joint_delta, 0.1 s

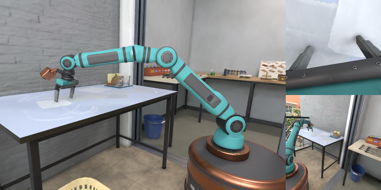R joints -33 44 55 -6 67 25, 954 555 765, 25 4 -97, -17 98 0, 107. Base. Camera 30 1199 1015, 49 -85 -20, -86 -51 4

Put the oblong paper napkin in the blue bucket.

R499502500497501501500 B500500500
